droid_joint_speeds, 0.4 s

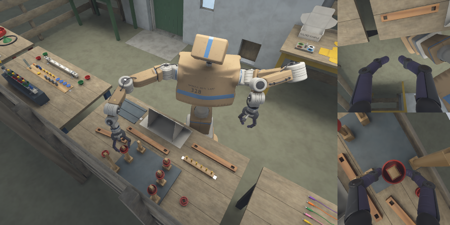R joints 96 59 -105 58 -62 21 153, 502 -508 1044, 35 23 -91, 53 -85 -1, 50, tips 0 -33 146, 0 33 146. L joints 144 35 -117 126 -73 37 -127, 307 261 1204, 2 4 -100, -53 -85 -5, 20, tips 0 19 146, 0 -18 147. Torso joints 619. Base. Camera 1039 -65 2200, -60 -13 -79, -16 99 -4

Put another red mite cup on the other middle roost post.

[-0.07, -0.01, 0.01, -0.01, 0.06, 0.00, 0.00, 0.72, 0.000, 0.000, 0.000, 0.000, 0.000, 0.000, 0.00, 0.00, 0.00, 0.00, 0.00, 0.00, 0.00, 0.83, 0.000, 0.000, 0.000, 0.000, 0.000, 0.000, 0.000, 0.000, 0.000, 0.000]
